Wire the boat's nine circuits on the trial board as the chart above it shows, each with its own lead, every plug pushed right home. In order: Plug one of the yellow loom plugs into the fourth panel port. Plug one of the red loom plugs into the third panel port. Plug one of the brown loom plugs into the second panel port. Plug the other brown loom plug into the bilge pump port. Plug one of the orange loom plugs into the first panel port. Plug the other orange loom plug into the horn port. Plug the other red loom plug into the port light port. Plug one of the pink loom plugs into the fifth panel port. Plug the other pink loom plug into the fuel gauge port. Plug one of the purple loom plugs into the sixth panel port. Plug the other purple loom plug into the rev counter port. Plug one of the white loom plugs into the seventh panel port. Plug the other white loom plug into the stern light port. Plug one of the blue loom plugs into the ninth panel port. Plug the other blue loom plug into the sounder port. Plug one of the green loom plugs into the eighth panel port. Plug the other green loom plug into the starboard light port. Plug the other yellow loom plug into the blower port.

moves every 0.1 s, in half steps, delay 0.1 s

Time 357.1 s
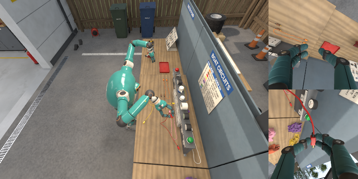C551 R556715361571554455570439536009t500486645i512513646m488512646e463723352 L545759572522597506474500597028t500523645i512478646m488478646e482725620

R495378537490494458500
R497380536491494457500t500520490i500483493m500482492
R498378534491494457500t500519491i500484494m500483493
R497378536491494457500
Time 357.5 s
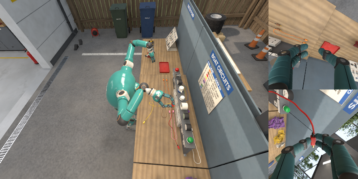C551 R555688368585526455547423543009t500486645i512513646m488512646e467720354 L545759572522597506474500597028t500523645i512478646m488478646e482725620

R495380535493492457500
R497388531491494461500t500522489i500482492m500481491e523480512
R498398530492496464500t500521490i500483492m500482492
R498418525494496469500t500521489i500482492m500481491
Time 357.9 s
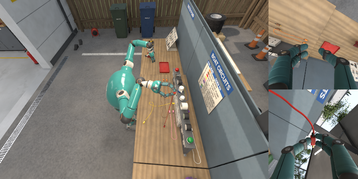C551 R554663375591498458521416550009t500486645i512513647m488512646e473716357 L545759572522597506474500597028t500523645i512478646m488478646e482725620

R498440519495496478500t500520490i500483492m500482492
R500468509497498488500t500519491i500485493m500483492
R501488503
hold
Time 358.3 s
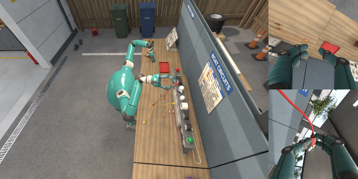C551 R554651379590484460508415552009t500486645i512513646m488512646e476715358 L545759572522597506474500597028t500523645i512478646m488478646e482725620

hold
hold
hold
hold
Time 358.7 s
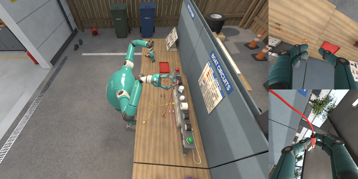C551 R554651379590484460508415552009t500486645i512513646m488512646e476715358 L545759572522597506474500597028t500523645i512478646m488478646e482725620

hold
R500504548500490496500
R502506599499480493500
R503508626499474493500
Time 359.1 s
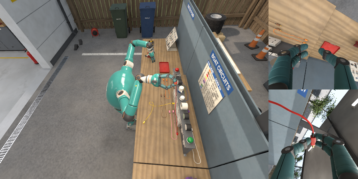C551 R554652386592482465503415553009t500486645i512513646m488512646e478714359 L545759572522597506474500597028t500523645i512478646m488478646e482725620

R503508635497472492500e540480524
R503508637498472490500e543476530
R501508636500472491500e550476535
R503508635500472496500e557476543
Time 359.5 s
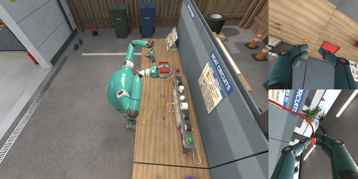C551 R555653415596475484487416553009t500486645i512513646m488512646e488709366 L545759572522597506474500597028t500523645i512478646m488478646e482725620

R505508636499472497500e560474553
R504506638499472502500e558470561
R502502634501472507500
R502500634501472512500
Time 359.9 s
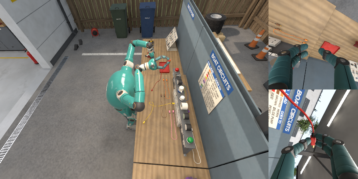C551 R556654445597475504477416549009t500486645i512513646m488512646e501702380 L545759572522597506474500597028t500523645i512478646m488478646e482725620

R505504636499472517500t500520491i500483493m500482492
R503502635500472520500t500519491i500484493m500483492e539468590
R503504635499472522500t500520491m500482492e529470587
R504514633498472525500t500523488i500482491m500480490e527478587
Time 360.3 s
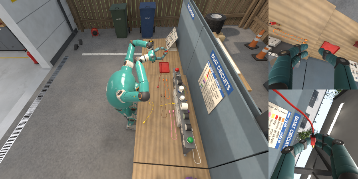C551 R556655475596488524478413544009t500486645i512513646m488512646e510696399 L545759572522597506474500597028t500523645i512478646m488478646e482725620

R505530621492472527500t500520490i500484493m500482492e527490578
R513568584479474532500t500523488i500482491m500480490e526508544
R513596545467476536500t500522489i500483492m500481491
R515616505461480538500i500482492m500480491
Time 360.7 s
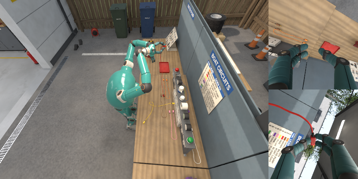C551 R558666498590513542489414550009t500486645i512512646m488512646e515696410 L545759572522597506474500597028t500523645i512478646m488478646e482725620

R515626485458482536500t500525486i500480490m500478489
R517628477457486533500t500527485i500479490m500477488
R516628479455486532500
R516628479456486535500e519528496
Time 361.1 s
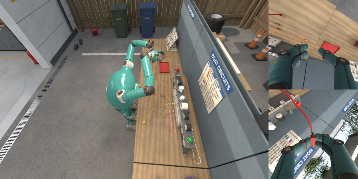C551 R561694496577548543501432574009t500486645i512512646m488512646e520704407 L545759572522597506474500597028t500523645i512478646m488478646e482725620

R517628477457486533500
R518626475460488530500
R519628476463488529500t500524487i500481491m500479490
R520624474468490527500t500520490i500484493m500482492
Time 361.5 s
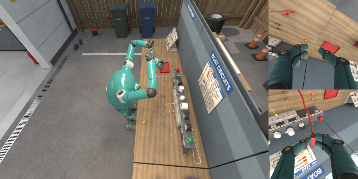C551 R564722491558576531505459591009t500486645i512512646m488512646e525712407 L545759572522597506474500597028t500523645i512478646m488478646e482725620

R522626470473492525500t500519491i500485493m500483492
R523624469479492522500i500485494e520552485
R525624463483492519500t500519491e516554479
R526622461487494514500t500520490i500484493m500482492e513560475
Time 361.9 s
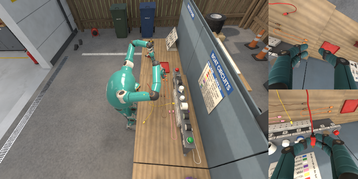C551 R569750484542589519504478597009t500486645i512513646m488512646e530723404 L545759572522597506474500597028t500523645i512478646m488478646e482725620

R527624459490496513500t500519491i500485493m500483492e510566472
R527622459492496512500e507566470
R529622458495498511500e504566471
R529622458496498509500e502564475
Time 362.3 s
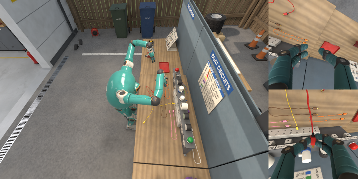C551 R574778475532594513502485599009t500486645i512513646m488512646e532738398 L545759572522597506474500597028t500523645i512478646m488478646e482725620

R530618463496498509500
R531614470496498509500
R532608477497498507500
R534602482496498505500t500520490i500484493m500482492
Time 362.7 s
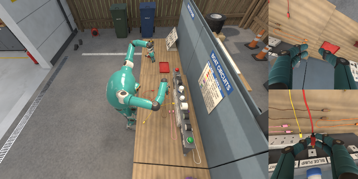C551 R581803468525596510502489599009t500486645i512513646m488512646e532751396 L545759572522597506474500597028t500523645i512478646m488478646e482725620

R536598488496498505500t500523489i500482492m500480491
R536590494498498504500t500525487i500480491m500478489
R531578499499500502500t500526485i500479490m500477488
R525562498499500502500e506528520
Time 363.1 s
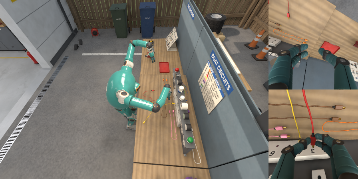C551 R589824465522597509501491600009t500486645i512513646m488512646e534762400 L545759572522597506474500597028t500523645i512478646m488478646e482725620

R519544497e503516517
R511522500t500524488i500480491m500479490
Rt500518492i500485494m500483492
hold
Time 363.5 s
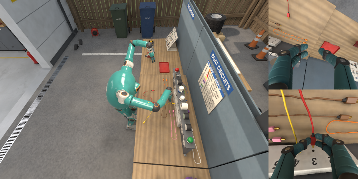C551 R592832465521597508501491600009t500486645i512513646m488512646e534764403 L545759572522597506474500597028t500523645i512478646m488478646e482725620

hold
hold
hold
R509496500500504504500
R517494501501508507500
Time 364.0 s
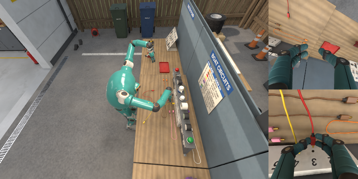C551 R592832465521597508501491600009t500486645i512513646m488512646e534764404 L545759572522597506474500597028t500523645i512478646m488478646e482725620

R522496501500506504500
R518500499499502502500
R518500499
R519500497
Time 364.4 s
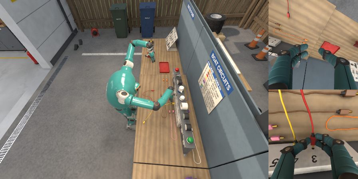C551 R596831465518598508505491599009t500486645i512513646m488512646e535764407 L545759572522597506474500597028t500523645i512478646m488478646e482725620

R526500496
R534500498
R537498497t500522489i500483492m500481491
R535498496t500524487i500481491m500479490
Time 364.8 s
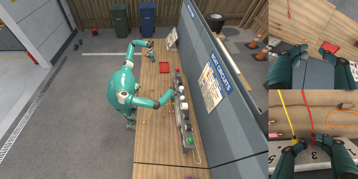C551 R600832465517598508505491599009t500486645i512513646m488511646e536765412 L544759572522597506474500597028t500523645i512478646m488478646e482725620

R528498495t500528484i500479490
R524498495m500479490
R514498498
R503498499
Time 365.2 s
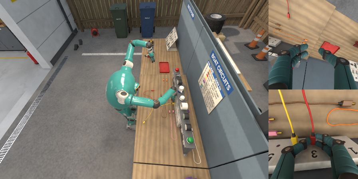C551 R601832464516598508505491600009t500486645i512513646m488511646e536765412 L544759572522597506474500597028t500523645i512478646m488478646e482725620

R496498500
R493498501
R497498501
R503498499
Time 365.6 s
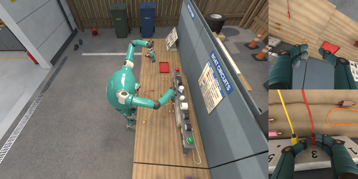C551 R601832464518598508505491599009t500486645i512513646m488512646e536765410 L545759572522597506474500597028t500523645i512478646m488478646e482725620

hold
R503498499
hold
hold
R500498500t500514494i500489496m500488496 L511516474500490500500
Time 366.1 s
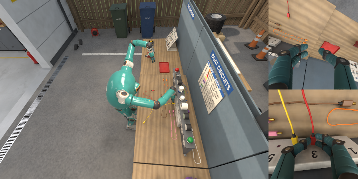C551 R601832464518598508505491599009t500487645i512513646m488512646e536765410 L545759572522597506474500597028t500523645i512478646m488478646e482725620

R498498499t500499500i500499500m500499500 L522534446500478500500
R498498499t500499500i500501500m500501500 L531554424500468500500
R496492498t500498500i500503500m500503500 L536566413498464499500
R485464494t500497499i500503499m500503499 L540576406498462499500
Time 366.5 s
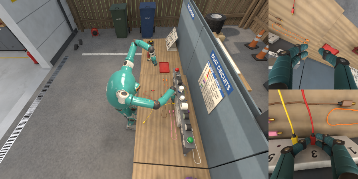C551 R600831464518598508505491599014t500484645i512515647m488514647e536765410 L551770557520597511455500589028t500523645i512478646m488478646e496717613

R472436485500502500500t500493499i500507499m500508499 L540576404496462498500
R455424463498506499500t500494500i500506500m500507500e486450437 L540576404496462498500e600472413
R439426440497510501500 L540576406496460498500e595482404
R429428424497512501500 L540576404498460499500e595496395
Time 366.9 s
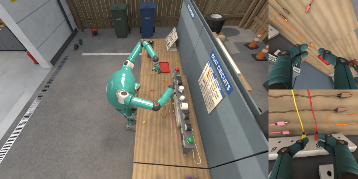C551 R591816457519598506509492599026t500478645i512521646m488521646e533755397 L560786537517597515431501572028t500523645i512478646m488478646e518711594

R425428418497512501500 L541576402498460499500
R424432416496512500500 L541576402496462498500
R424436416497512501500 L540578404496462498500
R424434414497512501500 L542576405497462497500
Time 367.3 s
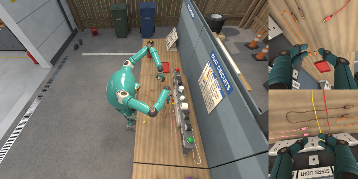C551 R575801439521598502518494598027t500478645i512521646m488521646e521746377 L569804516513598518413502549028t500523645i512478646m488478646e537717570

R424434414497512503500 L541574407499462497500e550548389
R425434417495512502500 L541576409498462499500e539556388
R424432416496512500500 L540576410498464499500
R425430417497514501500 L536568424497468497500
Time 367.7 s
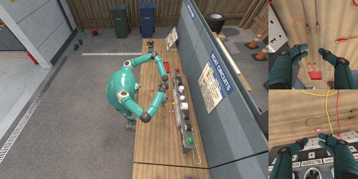C551 R559786421521598498526496596027t500478645i512521646m488521646e503737363 L578820496508598520403503523028t500523645i512478646m488478646e546729546

R425436417497514503500 L525568443497474497500
R425434417497512501500 L516556470499484497500
R425432417497512501500 L508546488
R428436420497512503500 L503524499498498499500
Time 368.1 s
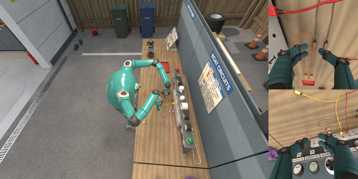C551 R543771403521598494535498593027t500478645i512521646m488521646e480729353 L581833488506598521401504510028t500523645i512478646m488478646e548741536

R433440424496510500500
R442448435497510501500
R453458448497508501500
R475476472 L500500500
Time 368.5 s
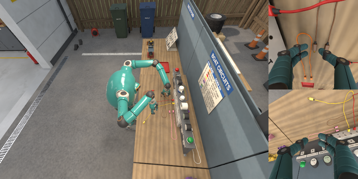C551 R530760388521597491542499591027t500478645i512521646m488521646e461726351 L581834488506598520401504510028t500523645i512478646m488478646e548741536

hold
hold
hold
L471498511e500478511
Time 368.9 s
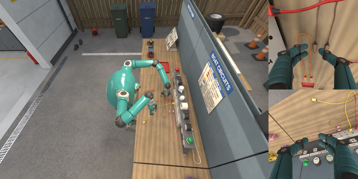C551 R529759387521597491542500591027t500478645i512521646m488521646e460726351 L581834488506598520401504510028t500523645i512478646m488478646e548741536

L446498522501502498500
R498500499 L446500524
L457504518
L476506509
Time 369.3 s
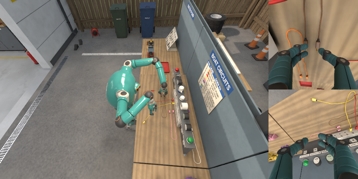C551 R529759387521597490542500591027t500478645i512521646m488521646e460726351 L571834492508598520401505511028t500523645i512478646m488478646e548736541

hold
hold
hold
L499518502501502503500t500497500i500503500m500503500
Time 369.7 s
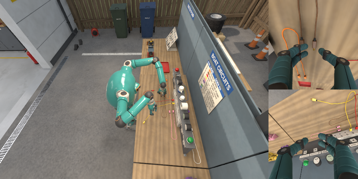C551 R529759387520597490542500591027t500478645i512521646m488521646e460726351 L570834493507598520401505511028t500523645i512478646m488478646e548736541

L497536501t500493498i500505499m500505499
L497540501t500498500i500502500m500502500
L500532500t500492498i500506499m500506499
L500526500t500502501i500499501m500499501
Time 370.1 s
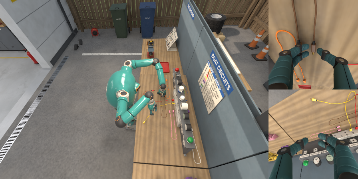C551 R529759387520597490542500591027t500478645i512521646m488521646e460726351 L569842493506598521401504512019t500518644i512482646m488482646e549741540

L500520500
L500510500
Lm500499500
hold
Li500496502
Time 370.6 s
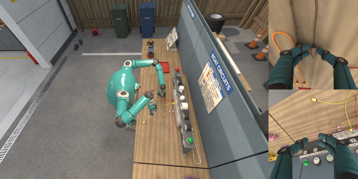C551 R529759387520597490542500591027t500478645i512521646m488521646e460726351 L570844493507598520401504511020t500519645i512483645m488481647e549743540

Lt500497501i500501502m500504500
Li500502501m500505500
Lt500496500i500503501
Lt500494500i500504500m500505500
Lm500505500
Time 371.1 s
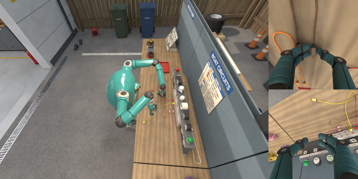C551 R529759387520597490542500591027t500478645i512521646m488521646e460726351 L570843493507598520401505511014t500516646i512485646m488485647e549742540

Lt500499500i500504500m500505500
Lt500494497i500504499m500504498
Lt500483492i500512495m500512494
Lt500473485i500520491m500520490
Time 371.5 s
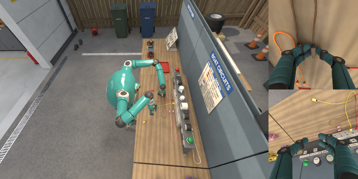C551 R529759387520597490542500591027t500478645i512521646m488521646e460726351 L570843493507598520401505511010t500514645i512485646m488487647e549742540

Lt500472484i500522490m500522489
hold
Lt500474485
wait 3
L496504500
L496498500501502503500
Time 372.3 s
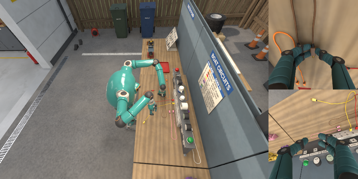C551 R529759387520597490542500591027t500478645i512521646m488521646e460726351 L570844493507598520401505511008t500512644i512486645m488487646e549743540

L498470499499518502500e496472505
L503440497498536499500t500477488i500520492m500520491
L513432490499556497500t500482491i500515494m500516493
L518446484498572499500
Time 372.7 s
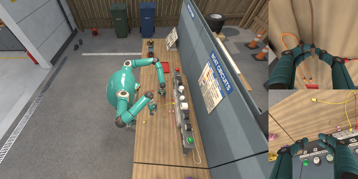C551 R529759387521597490542500591027t500478645i512521646m488521646e460726351 L571834492512598517407505536009t500513645i512486646m488487646e548735542

L525456478498578499500
L528462477498580499500t500479490i500517493m500518492e496480514
L529468478499580497500t500477488i500519492m500520491e496486514
L530472476499580497500t500474485i500522490m500522489e498496519
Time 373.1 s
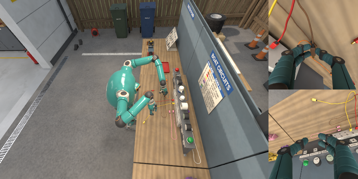C551 R529759387520597490542500591027t500478645i512521646m488521646e460726351 L577825487520598507443506582009t500513645i512486646m488487646e547731546

L533482475496580498500t500477488i500519492m500520491e503508519
L535500476497578501500m500519491e507522514
L541520477498572499500t500482491i500515494m500515493e508538506
L545536478496562498500e508548497
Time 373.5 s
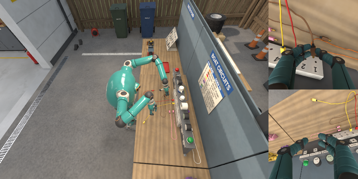C551 R529759387521597490542500591027t500478645i512521646m488521646e460726351 L585824481520598493496508600009t500513645i512486646m488487646e548735549

L540544485498544499500t500480490i500516493m500517492
L530540491498526499500
L517524497498512499500t500481491i500515494m500516493
Lt500482491
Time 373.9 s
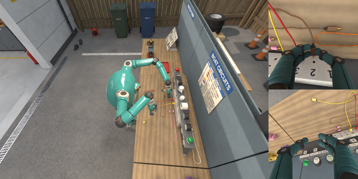C551 R529759387520597490542500591027t500478645i512521646m488521646e460726351 L591832479518598488518509598009t500513645i512486646m488487646e549744547

L500500500501502498500
hold
hold
L506500501500496500500
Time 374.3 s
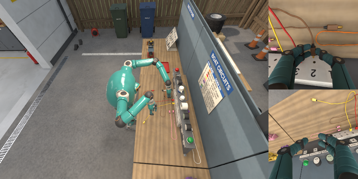C551 R529759387521597490542500591027t500478645i512521646m488521646e460726351 L591832479518598488519509598009t500513645i512486646m488487646e549744547

L515500500500494500500
L521500498
L523500497
L522500499
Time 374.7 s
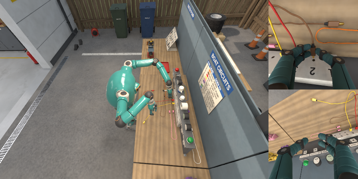C551 R529759387520597490542500591027t500478645i512521646m488521646e460726351 L595832478519598488517509598009t500513645i512486646m488487646e549746545

L521500498
L526500496
L533500495
L537500497t500479489i500518492m500517492
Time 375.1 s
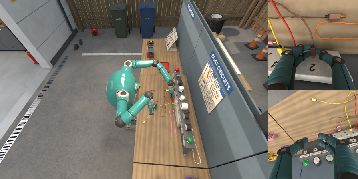C551 R528759387521597490542500591027t500478645i512521646m488521646e460726351 L599832478518598489517508598009t500513645i512486646m488488646e549749543

L538500497t500475487i500519492m500519492
Lt500473485i500521491m500521491
hold
L514502498m500521490
